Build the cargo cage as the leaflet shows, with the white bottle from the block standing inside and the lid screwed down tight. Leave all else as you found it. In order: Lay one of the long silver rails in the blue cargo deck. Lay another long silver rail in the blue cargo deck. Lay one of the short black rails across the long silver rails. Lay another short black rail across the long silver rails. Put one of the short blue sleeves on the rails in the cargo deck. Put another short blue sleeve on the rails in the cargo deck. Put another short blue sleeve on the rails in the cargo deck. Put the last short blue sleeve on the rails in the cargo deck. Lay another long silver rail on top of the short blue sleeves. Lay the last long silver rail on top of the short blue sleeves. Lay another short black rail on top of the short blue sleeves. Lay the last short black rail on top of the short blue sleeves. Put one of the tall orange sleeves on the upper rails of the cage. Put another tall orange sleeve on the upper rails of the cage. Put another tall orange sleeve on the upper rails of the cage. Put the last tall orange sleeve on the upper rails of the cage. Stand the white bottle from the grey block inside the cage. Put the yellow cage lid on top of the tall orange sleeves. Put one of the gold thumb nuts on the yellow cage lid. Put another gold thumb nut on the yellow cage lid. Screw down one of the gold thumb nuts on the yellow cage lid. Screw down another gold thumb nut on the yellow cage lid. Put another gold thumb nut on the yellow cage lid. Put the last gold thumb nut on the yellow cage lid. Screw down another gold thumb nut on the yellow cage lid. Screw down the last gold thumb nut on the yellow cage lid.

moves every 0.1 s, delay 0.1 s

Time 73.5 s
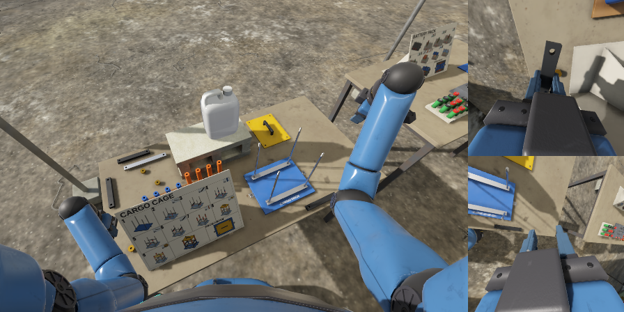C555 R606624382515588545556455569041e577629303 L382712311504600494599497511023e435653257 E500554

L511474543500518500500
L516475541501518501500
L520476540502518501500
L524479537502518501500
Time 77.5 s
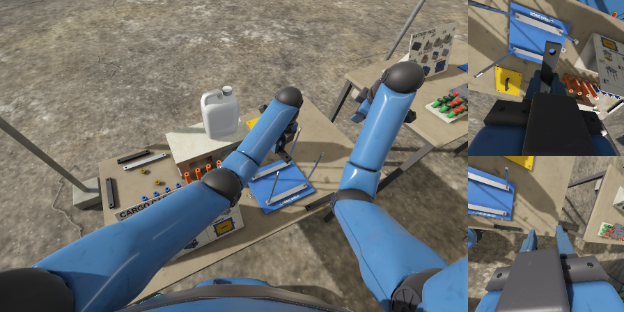C555 R606624382515588545556455569041e577629304 L543658371502600502414503450023e494611307 E500554

L511505490499505502500
L507502494500503501500
L504501496500502500500
hold
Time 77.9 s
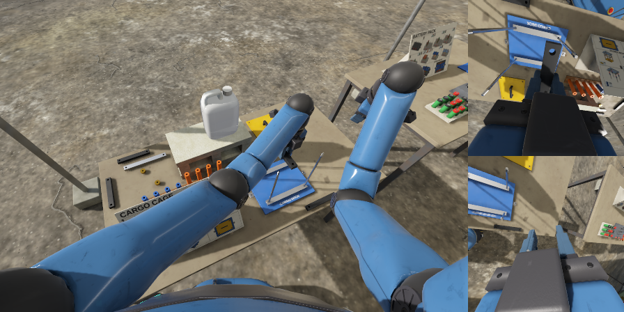C555 R606624382515588545556455569041e577629303 L548660367500600500410500457023e497609305 E500554

hold
hold
L500499500
hold
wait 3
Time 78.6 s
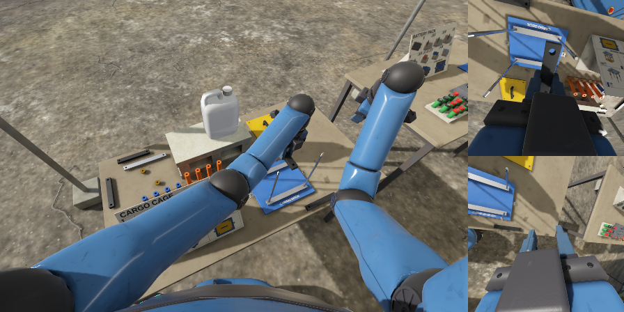C555 R606624382515588545556455569041e577629304 L548660366500600500409500458023e498610305 E500554

hold
L499499500
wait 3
L495500498
L490500497
L486500496
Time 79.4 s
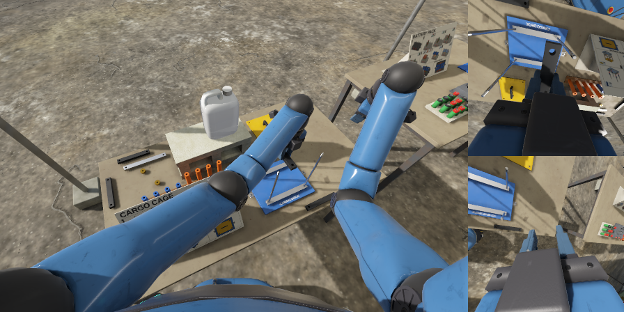C555 R606624382515588545556455569041e577629303 L547661366500600500409500458023e497611305 E500554

L484500495
L483500496
L484500496500501500500
L486501496
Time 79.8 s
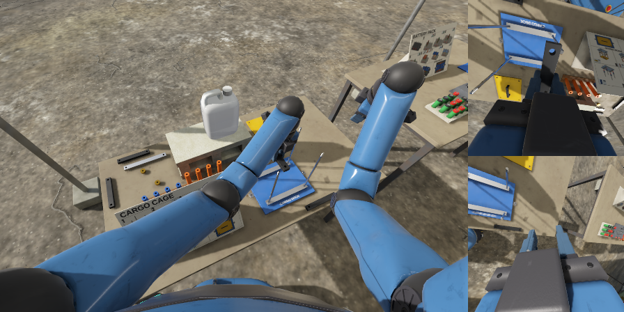C555 R606624382515588545556455569041e577629304 L540661364500600500409500458023e493617302 E500554

L490501497
L494499498
L496500499
hold
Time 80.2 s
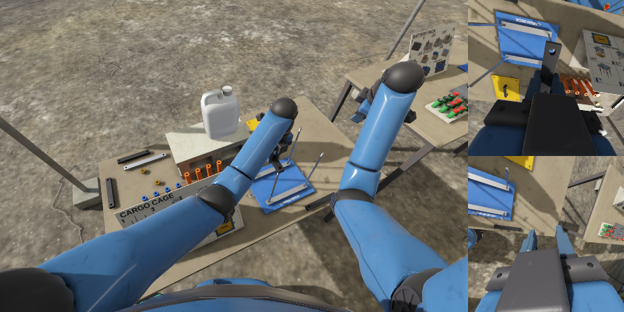C555 R606624382515588545556455569041e577629304 L536661363500600500409500458023e490621301 E500554

L499501500
L500502500
L500503500
L500503500
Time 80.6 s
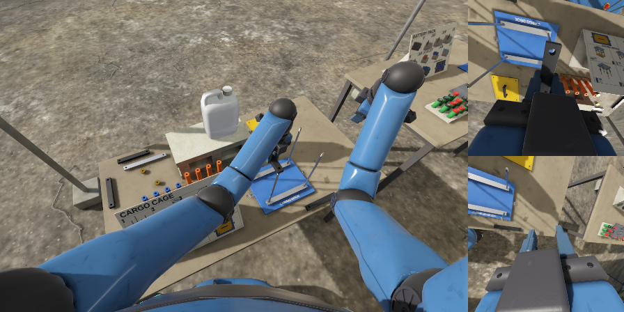C555 R606624382515588545556455569041e577629304 L536662363500600500409500458023e489622301 E500554

L500503499
L500504499
L500504500
hold
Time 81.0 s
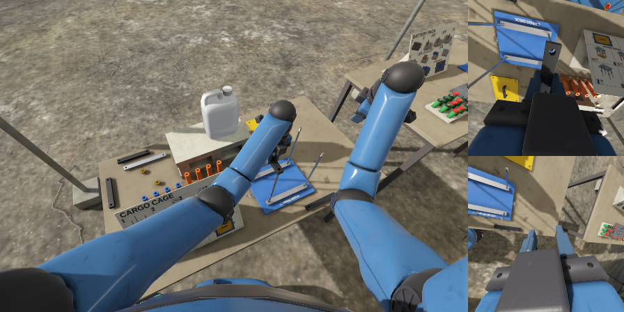C555 R606624382515588545556455569041e577629304 L536664363500600500409500458023e489622301 E500554

hold
hold
L499505500
L500512500501500499500
L500519500501500498500
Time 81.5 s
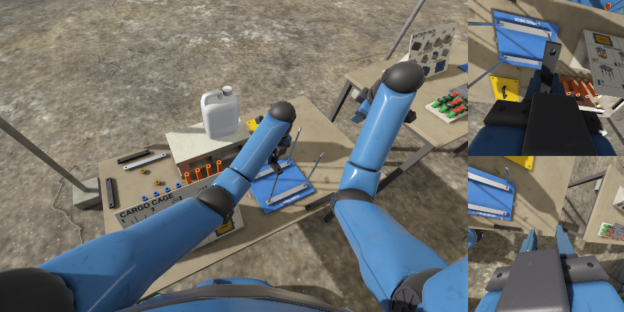C555 R606624382515588545556455569041e577629304 L536665363500600500409500458023e489622300 E500554

L499524500501500497500
L499531500502500496500
L499537500503500496500
L499539500502500497500
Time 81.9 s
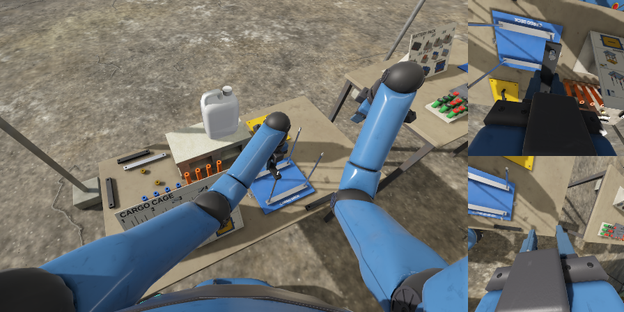C555 R606624382515588545556455569041e577629304 L536676363505600502409505458023e486626298 E500554

L499539500
L499539499
L498539499
L498534499
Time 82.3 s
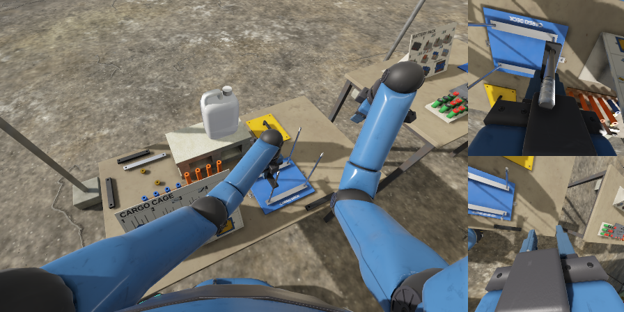C555 R606624382515588545556455569041e577629304 L536693363508600504409509458023e485628297 E500554

L498527499
L499520499
L499514499
L498507500
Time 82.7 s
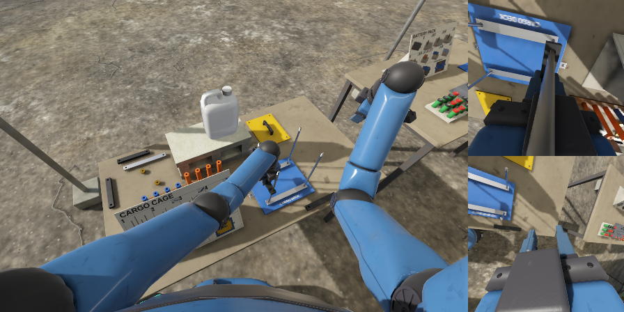C555 R605624382515588545556455569041e577629303 L536705363508600504410509458023e486625299 E500554

L498502499
hold
hold
R499500500 L498501499
R499504499e500505500 L498505499e500504500
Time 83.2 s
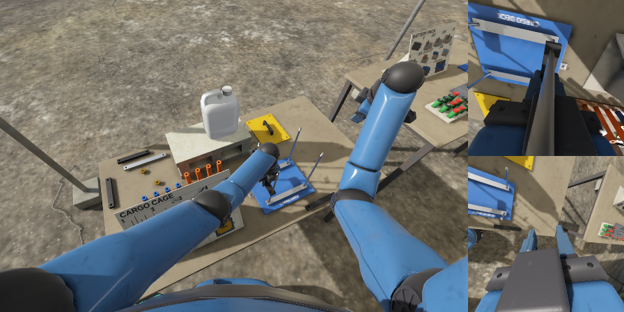C555 R605624382515588545556455569041e577629303 L536708363508600504410509458023e487624299 E500554

R499511499e500512500 L498512499e500512500
R500518500e500519500 L498519499e500517501
R500524501e499522498 L498525500e502517502
R499525500e499523498 L498526499e502517503
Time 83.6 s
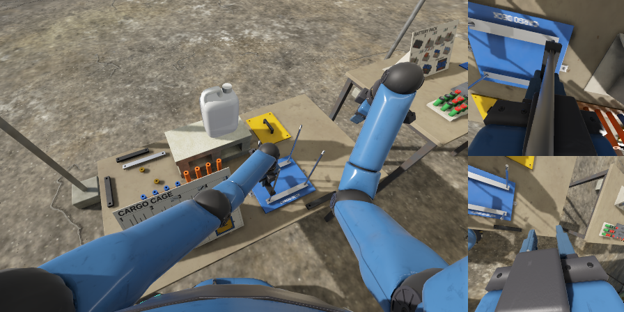C555 R606624382515588545556455569041e577630303 L536708363508600504410509458023e487624300 E500554

R499521499e500521499 L498521499e501519501
R499518499e500520500 L498519499e500520500
R499517499e500519501 L498518499e499521499
R499517500e500519501 L498518499e499521499
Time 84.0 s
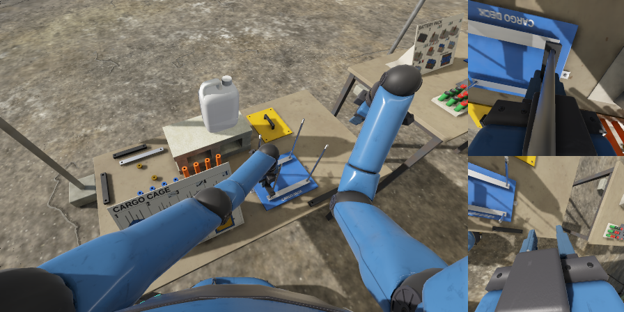C555 R605626382515588545556455569041e576630302 L536709363508600504409508458023e487623300 E500554

R499516500e501518501 L498518499e499521499
R499513500e501517503 L498514499e498524497
Le498515498
hold
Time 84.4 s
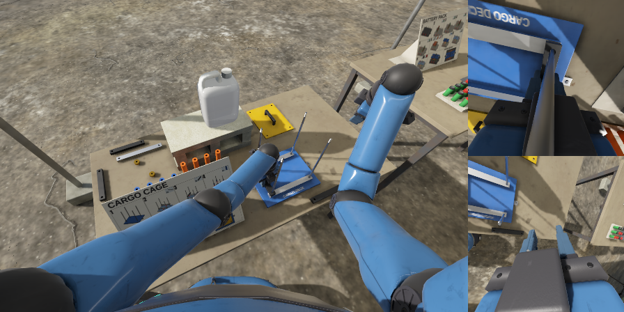C555 R605625382515588545556455569041e577631303 L536709363508600504410509458023e487625299 E500554

hold
R500501499
hold
L500499500500500500500
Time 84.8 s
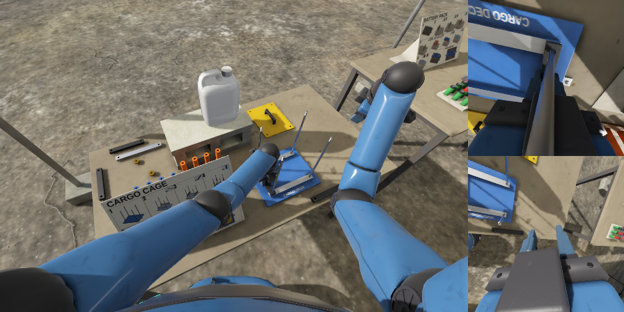C555 R605624382515588545556455569041e577629304 L536708363508600504410509458023e487624299 E500554

hold
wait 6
L500500500500500500517
hold
hold
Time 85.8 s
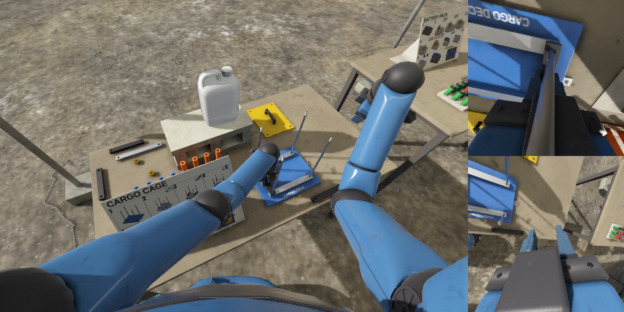C555 R606624382515588545556455569041e577629303 L536707363508600504410509458023e487624300 E500554

hold
R500500500500500500505
R501503499499498499500 L499493499
R504508496496496499500 L499484499
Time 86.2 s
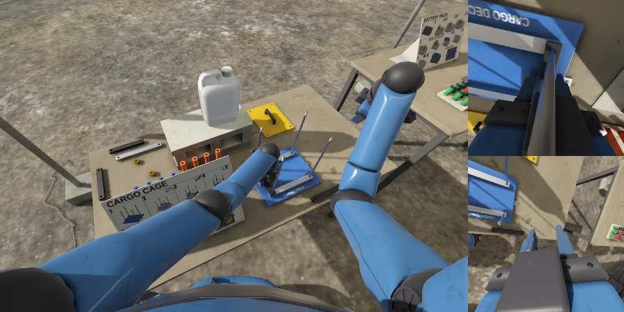C555 R606624382515588545556455569041e577629303 L536708363508600504409509458040e487624300 E500554

R506513494494494498500 L498473499
R507516493494492497500 L499463500
R507521490493490497500 L499456500499500500500
R507526488492488497500 L500450500
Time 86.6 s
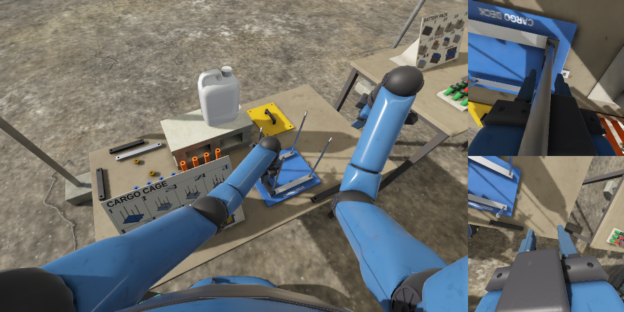C555 R608629380514591540548459577046e578630302 L536696363508600504410509458040e485628296 E500554

R507530485491486497500 L500447500
R506533481491485498500 L500446499
R505536479490485498500 L500446499
R505537478490485498500 L500446500499500501500
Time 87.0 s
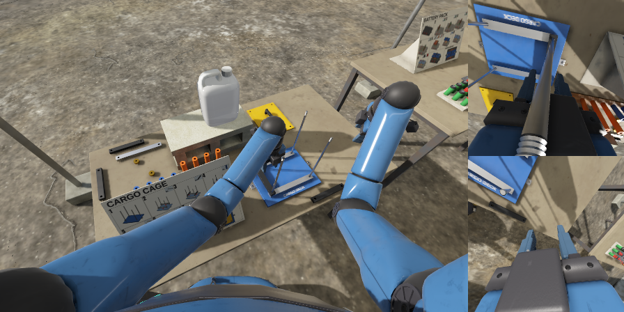C555 R611642374511595530530468590046e578634297 L536674363508600504410509458040e485628297 E500554

R502537476490485499500 L488458501500500501500
R498539475490485499500 L471478503501500501500
R493540478491484499500 L458493508500499500500
R490541482493484499500 L453498517500498498500
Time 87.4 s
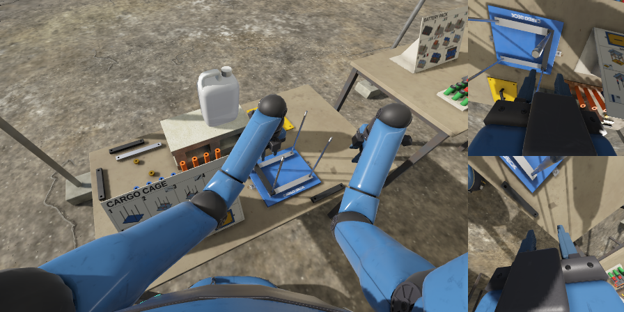C555 R611660363507598517507482598046e576639290 L529656364507600505410509458040e483627299 E500554

R488542487494484500500 L453499524500495497500
R487542490494484501500 L454498527499491499500
R489538491495485501500 L453497526499488501500
R490534491496487501500 L451498524501487502500
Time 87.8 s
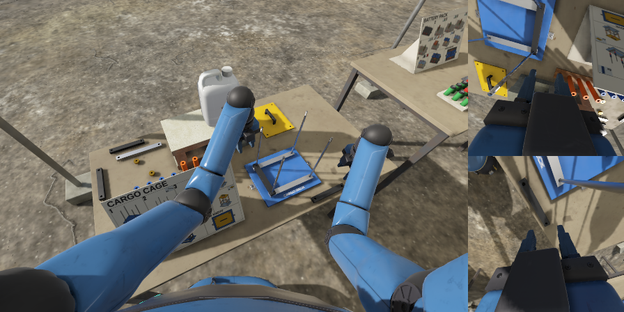C555 R607678357504600508482493598046e573644283 L510655373510599505413511451040e474628303 E500554

R491529492496489501500 L449497521502486503500
R492524492497490501500 L448495518503486504500
R493520493497492501500 L448494516503487504500
R494516495498494501500 L448493515503487503500
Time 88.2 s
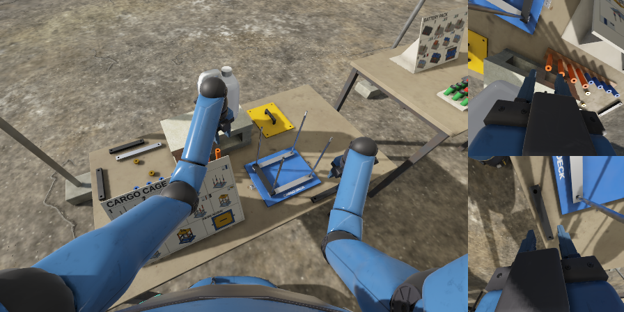C555 R603692353501600503465498593046e570646280 L487654383505599509425509434040e465627307 E500554

R496510497499496501500 L448492515503487501500
R498506497499498501500 L448492513502488500500
R499503498499499500500 L451495511499488499500
L456498509497489498500
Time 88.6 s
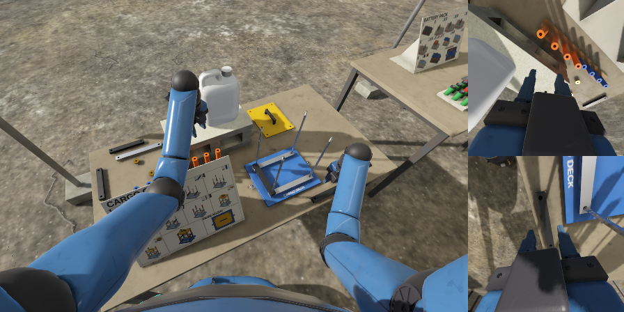C555 R601697352500600500458500591046e570646279 L464651389501599513439511422040e455627310 E500554

L463501507496491497500
L471503504496492497500
L483501502498495498500
R500499500 L494500500
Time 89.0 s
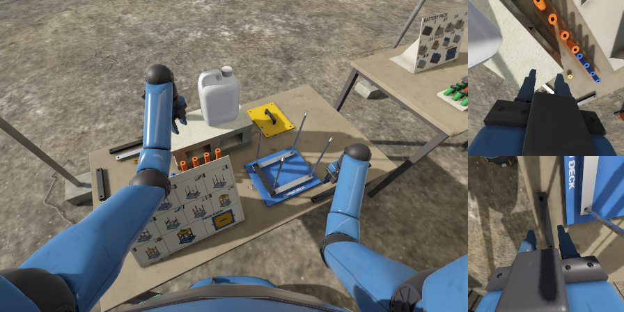C555 R601697351500600500458500591046e570646279 L447651392503600508452508413040e447623314 E500554

L499500500
hold
R500500500
hold
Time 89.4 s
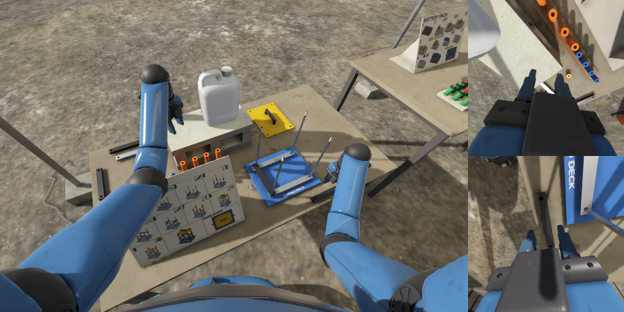C555 R601697352500600500458500591046e570646279 L446651393504600507453508412040e445622314 E500554

hold
R500500500
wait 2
R500505500
R500512500
R500517500
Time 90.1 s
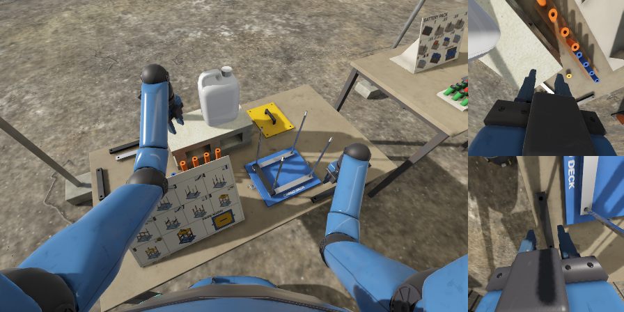C555 R601698352500600500458500591046e570646279 L446651393504600507453508412040e445622314 E500554

R500520500
R500521499501500500500
R500521499
R500519500
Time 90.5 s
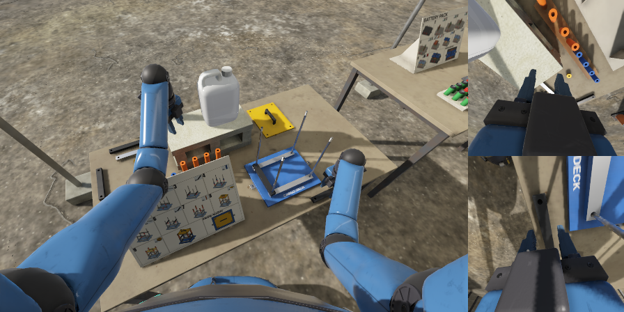C555 R601707352500600500458500591046e570647278 L446651393504600507453508412040e445622314 E500554

R500515500
R500510500
R500506500
hold
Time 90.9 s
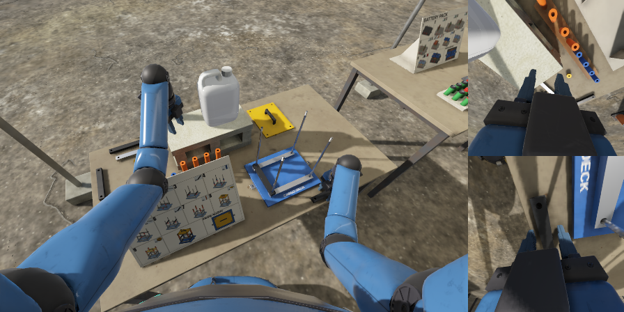C555 R601714352500600500458500591046e570646279 L446651393504600507453508412040e445622314 E500554

R500500500
R500500499500500500460
R500500499500500500460
R500500500500500500460
hold
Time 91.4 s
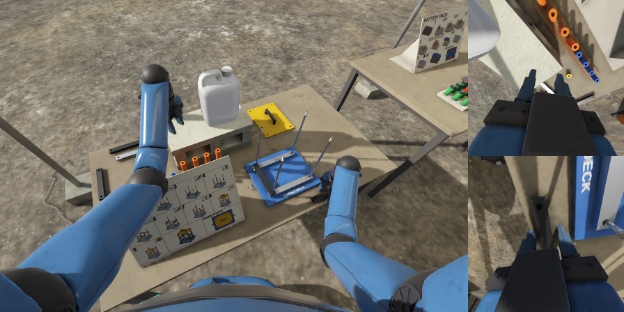C555 R601715352500600500458500591046e570647279 L446651393504600507453508412040e445622314 E500554

R500499500500500500466
hold
hold
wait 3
R500498500 L500498500
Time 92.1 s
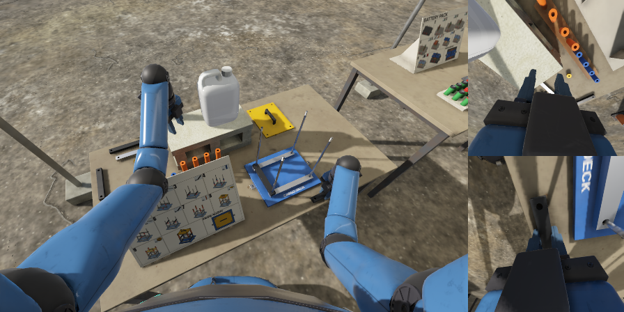C555 R601714352500600500458500591023e570646279 L446651393504600507453508412040e445622314 E500554

R500493500e500493500 L500492500e500493500
R500485500e500485500 L500485499e500485500
R500479500e500480500 L500479499e500479500
R500474499e500479500 L500475499e500478501
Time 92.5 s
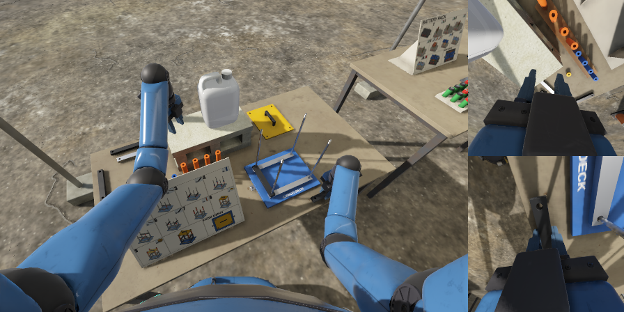C555 R601714352500600500458500591023e570648278 L446651393504600507453508412040e445623314 E500554

R500473499e500479499 L500473499e500477502
R500477499e500479500 L500477500e500478501
R500479500e500479500 L500479500e500478501
R500480500e500479500 L499480500e500479500
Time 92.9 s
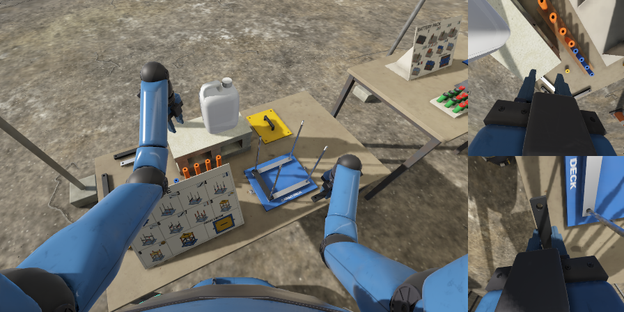C555 R601713352500600500458500591023e570648278 L446650393504600507453508412040e445623315 E500554

R500479500e500479500 L499479500e500479500
R500478500e500479500 L500479500e500479501
R500478500e500480500 L500479499e500479500
R500480499e500480500 L500480499e500480500
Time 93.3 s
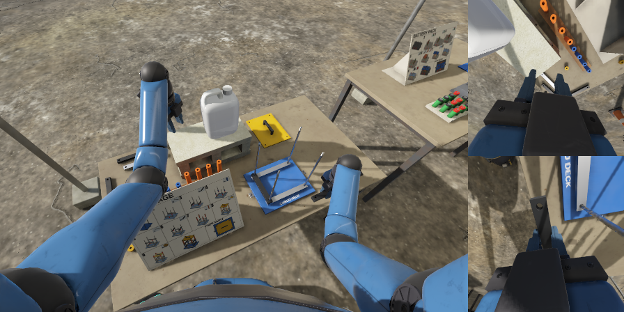C555 R601713352500600500458500591023e570648278 L446650393504600507453508412040e445623315 E500554

R500484499e500480500 L500484500e500481499
R500491500e500484501 L500491500e500486499
hold
hold
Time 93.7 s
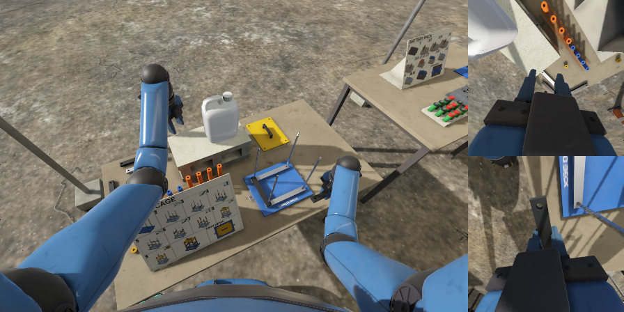C555 R601714352500600500458500591023e570646279 L446651393504600507453508412040e445622314 E500554

L500499500
hold
hold
R505492505501504500500
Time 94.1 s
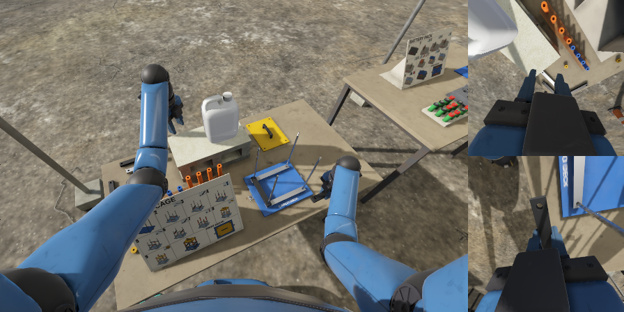C555 R601715352500600500458500591023e570646279 L446651393504600507453508412040e445622314 E500554

R511486512501507501500
R516481517501509501500
R518479518501511500500
R521474520501513500500
